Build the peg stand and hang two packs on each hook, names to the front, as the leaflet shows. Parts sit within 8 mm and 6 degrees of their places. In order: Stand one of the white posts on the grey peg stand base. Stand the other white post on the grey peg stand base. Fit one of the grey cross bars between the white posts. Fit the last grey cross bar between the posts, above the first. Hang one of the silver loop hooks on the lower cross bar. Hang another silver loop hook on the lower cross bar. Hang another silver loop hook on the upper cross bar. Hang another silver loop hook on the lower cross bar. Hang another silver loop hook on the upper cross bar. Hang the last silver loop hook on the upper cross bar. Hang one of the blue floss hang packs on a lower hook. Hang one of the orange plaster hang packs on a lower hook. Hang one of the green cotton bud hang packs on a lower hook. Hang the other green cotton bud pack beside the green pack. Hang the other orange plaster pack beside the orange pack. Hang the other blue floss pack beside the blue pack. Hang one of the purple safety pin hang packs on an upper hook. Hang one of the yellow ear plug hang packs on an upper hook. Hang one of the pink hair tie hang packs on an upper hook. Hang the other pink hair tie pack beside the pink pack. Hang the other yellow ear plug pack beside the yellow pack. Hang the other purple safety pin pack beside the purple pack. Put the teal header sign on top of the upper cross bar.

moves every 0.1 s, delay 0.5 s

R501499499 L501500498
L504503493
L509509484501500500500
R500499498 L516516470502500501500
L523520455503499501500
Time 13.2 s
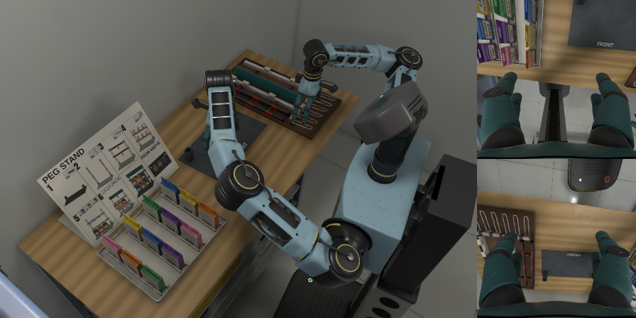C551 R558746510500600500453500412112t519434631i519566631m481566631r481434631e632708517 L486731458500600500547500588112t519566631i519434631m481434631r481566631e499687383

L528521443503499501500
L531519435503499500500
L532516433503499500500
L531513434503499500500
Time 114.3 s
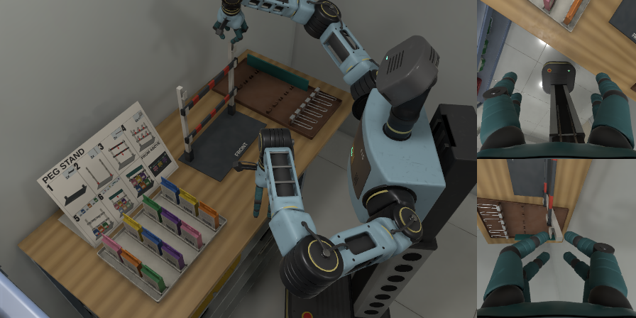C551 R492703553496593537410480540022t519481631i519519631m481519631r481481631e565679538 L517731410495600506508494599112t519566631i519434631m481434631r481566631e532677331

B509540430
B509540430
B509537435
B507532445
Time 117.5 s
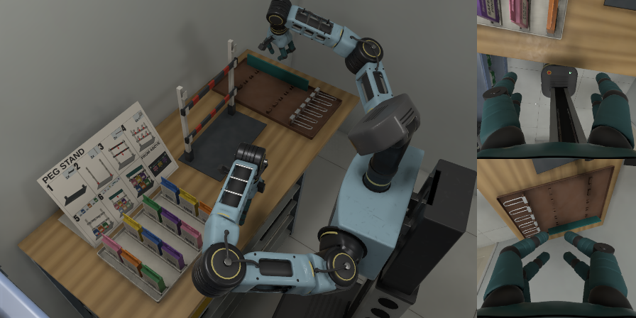C551 R536725558511593536432480571022t519481631i519519631m481519631r481481631e599700517 L505753416498600508545494589112t519566631i519434631m481434631r481566631e489696337

hold
hold
R510504506502499500500
R521511514505497499500
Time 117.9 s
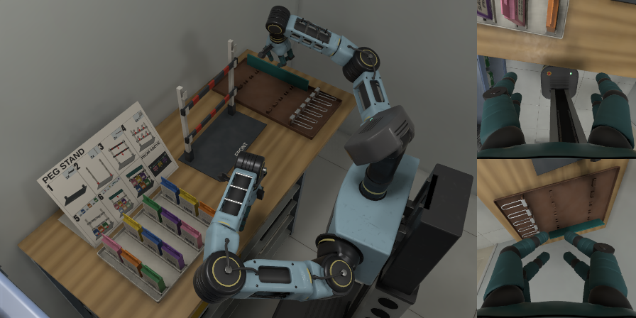C551 R536733558511593536432480571022t519481631i519519631m481519631r481481631e598709517 L505761416498600508545494589112t519566631i519434631m481434631r481566631e489706337

R535522523506495499500
R545532529507494500500
R550541531505494502500
R551548531503493504500
R549552530500493505500
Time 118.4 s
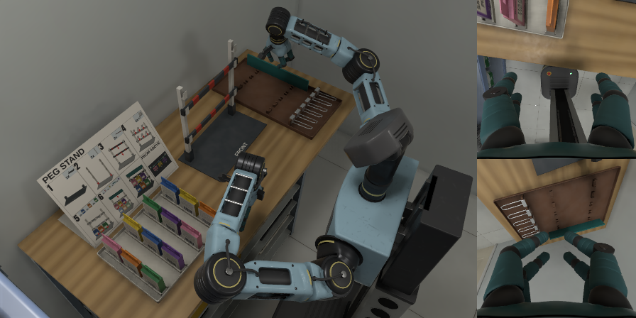C551 R537733559511592537431480570022t519481631i519519631m481519631r481481631e601710518 L504761416498600508545494589112t519566631i519434631m481434631r481566631e489706337

R548553529499493507500
R548554527497493509500
R548555526496493510500
R548556526494493512500
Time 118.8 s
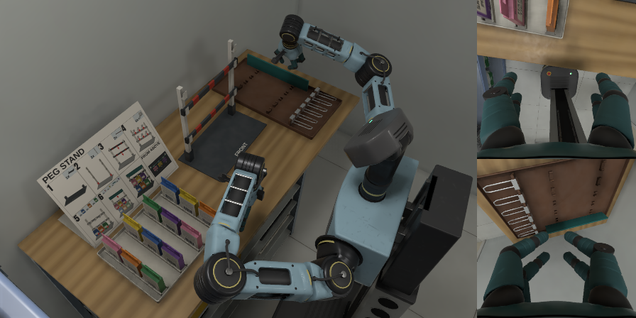C551 R551744569507589544427474564022t519481631i519519631m481519631r481481631e618721520 L505761416498600508545494589112t519566631i519434631m481434631r481566631e489706337

R548556526492493513500
R549554525491492515500e525520484
R548550523491492516500
R542541519492493514500
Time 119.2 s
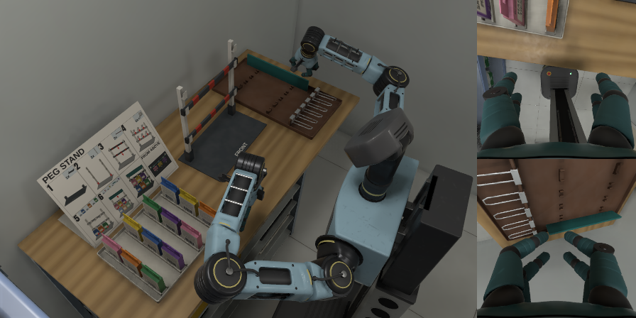C551 R567762579496590543424469558022t519481631i519519631m481519631r481481631e634731516 L505761416498600508545494589112t519566631i519434631m481434631r481566631e489706337

R533531514494495511500
R521517508496497507500
hold
hold
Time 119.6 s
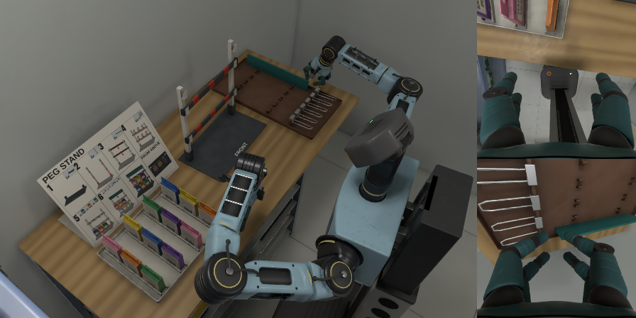C551 R582781588479592533424464555022t519481631i519519631m481519631r481481631e643738511 L505761416498600508545494589112t519566631i519434631m481434631r481566631e489706337

R501499499
hold
hold
Rt500516498i500514501m500515501r500514497
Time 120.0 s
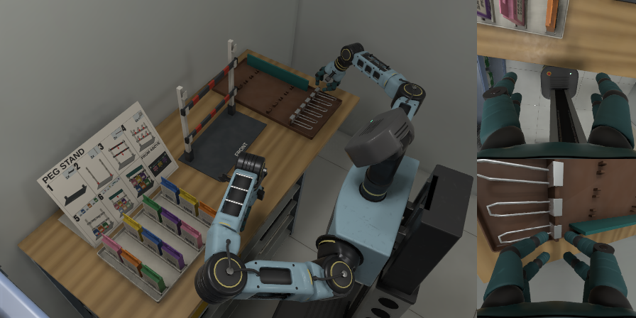C551 R592791593467591525426459553022t519481631i519519631m481519631r481481631e644739510 L505761416498600508545494589112t519566631i519434631m481434631r481566631e489707337

Rt500524492i500516501m500517501r500518493
Rt500524491i500516501m500516501r500518493
Rt500516492i500515499m500515499r500516491
Rm500510499r500512492
hold
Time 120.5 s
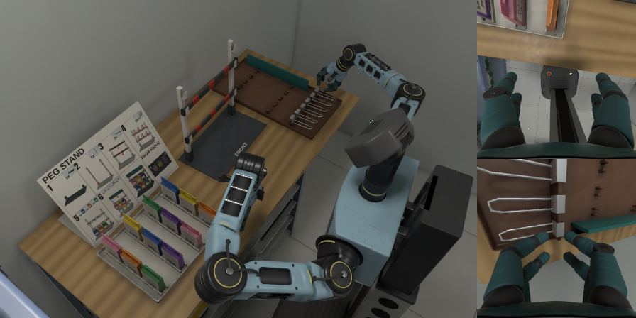C551 R592791593466591524426458553022t519481631i519519631m481519631r481481631e644739510 L505761416498600508545494589112t519566631i519434631m481434631r481566631e489706337

Rr500504497
hold
hold
R501507498500501499500
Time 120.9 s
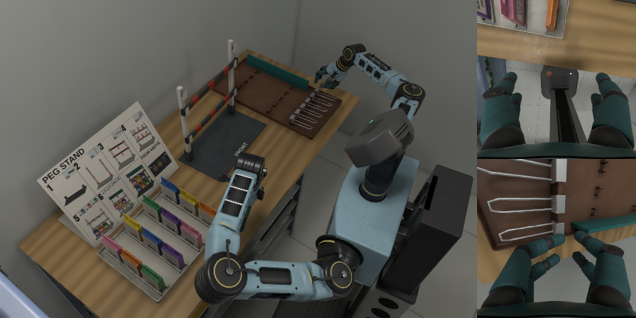C551 R592791593466591524426458553013t519506622i519536632m481536632r481500624e644739510 L505761416498600508545494589112t519566631i519434631m481434631r481566631e489706337

R502516498
R502521498500502498500
R502521499
R502519499
R501516499
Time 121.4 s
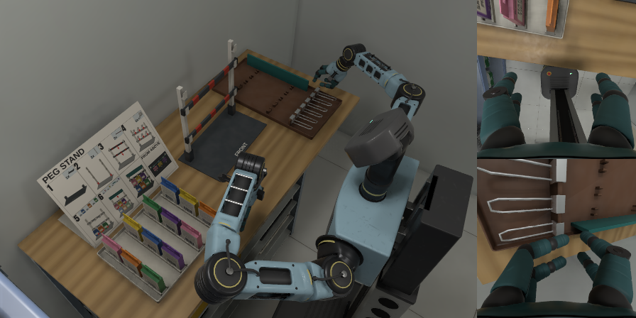C551 R592791593466591524426458553017t519510621i519543631m481542631r481508619e644739510 L505761416498600508545494589112t519566631i519434631m481434631r481566631e489706337

R500512499
R498509500
R499505500
hold
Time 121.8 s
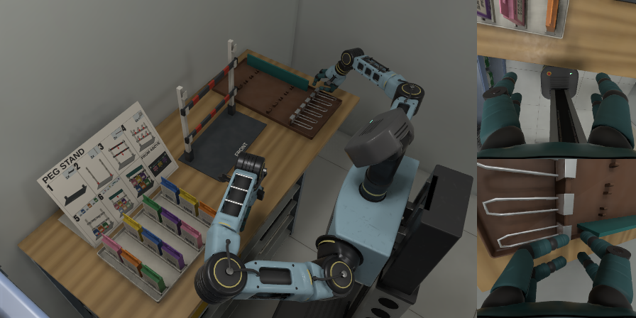C551 R593798593468592525426460555017t519510621i519543631m481542631r481508619e644739511 L505761416498600508545494589112t519566631i519434631m481434631r481566631e489706337

hold
hold
Ri500483500
Ri500488502
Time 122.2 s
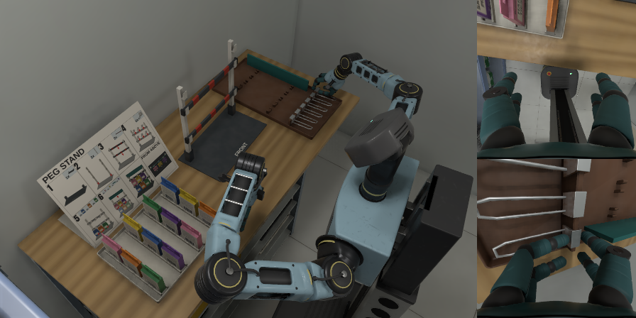C551 R593802593468592525426460554017t519510621i519543631m481542631r481508619e643739511 L505761416498600508545494589112t519566631i519434631m481434631r481566631e489706337

Ri500489502
Ri500490502
Ri500489501
Ri500488501
Rt500502499
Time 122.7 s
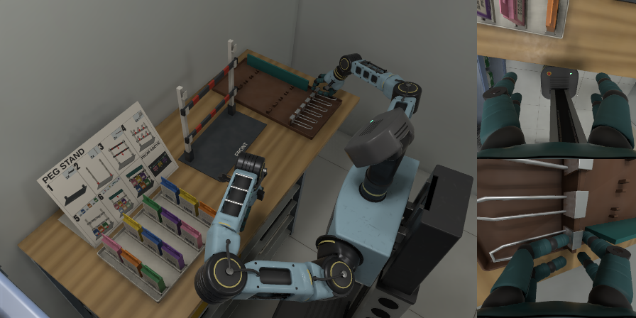C551 R593803593468592525426460554011t519510621i519537631m481542631r481508619e642738512 L505761416498600508545494589112t519566631i519434631m481434631r481566631e489706337

hold
Rt501504497i500489499
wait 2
R500494498
R500488498
R501482498
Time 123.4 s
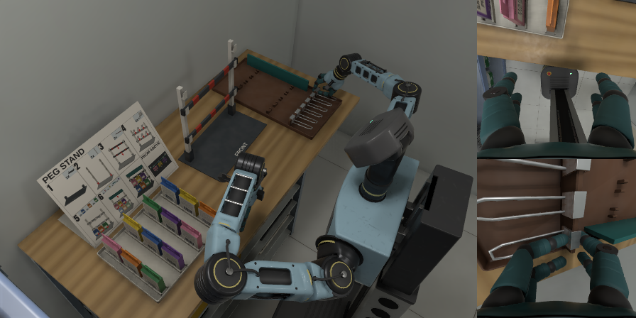C551 R592803594468591525427460555008t519509621i519533635m481542631r481508619e642738512 L505761416498600508545494589112t519566631i519434631m481434631r481566631e489706337

R499476498
R492468495500500498500t498501500
R479461490499500495500
R461460482498501489500t497503499
R444462474497501484500t498505497
R434466466496502480500t499507495
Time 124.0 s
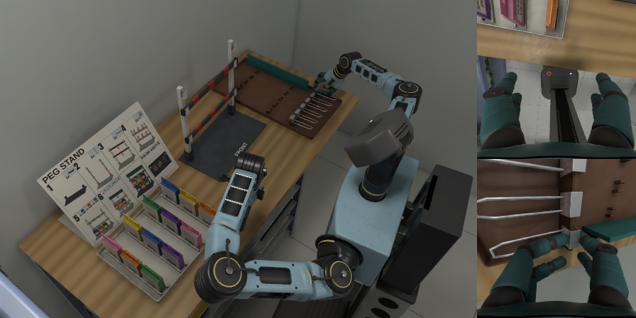C551 R592800593468592525426460555007t519509621i519533635m481542631r481508619e643738511 L505761417498600507545494589112t519566631i519434631m481434631r481566631e489707337

R430469460496502478500t502508493
R431473455496502478500e440472518
R433475452496501479500e434469514
R436477449496501481500
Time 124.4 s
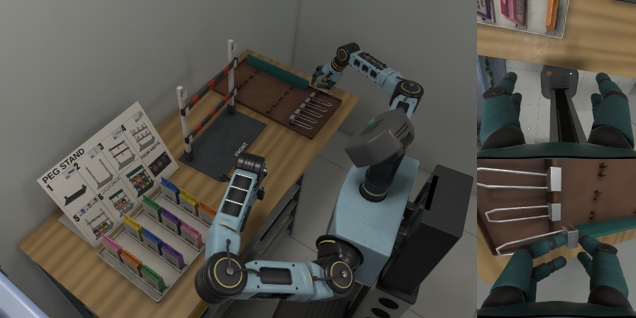C551 R585788590475594524424466555008t517508622i519532635m481543631r481508619e639735514 L505761416498600508545494589112t519566631i519434631m481434631r481566631e489707337

R437478446496501484500
R439482444497500487500
R440484442497500490500
R441487441498499495500e446485490
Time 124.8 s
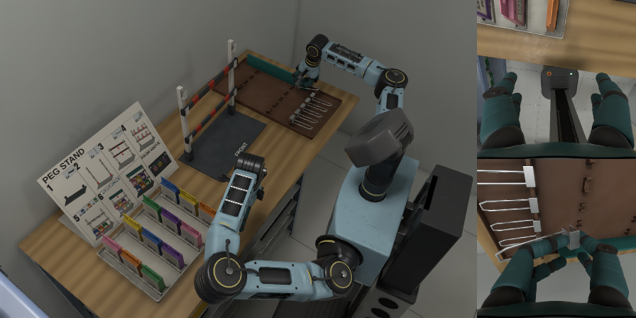C551 R563778577499598519420488558007t518510620i519533635m481543631r481508619e621726520 L504761416498600507545494589112t519566631i519434631m481434631r481566631e489706337

R441489440498499499500e451486487
R441490440499498504500
R441492441500498508500
R440494442501497513500
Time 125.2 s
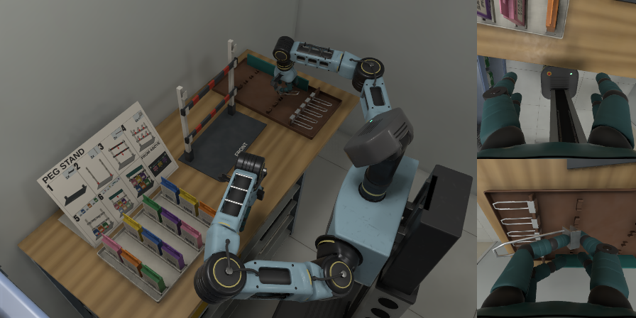C551 R542772560518597516419505559007t519510620i519534635m481543631r481508619e601719520 L504761416498600507545494589112t519566631i519434631m481434631r481566631e489706337

R439495445502497518500
R437497448503496522500e477497489
R434499451504496525500e478498489
R432500457504496526500e477501488
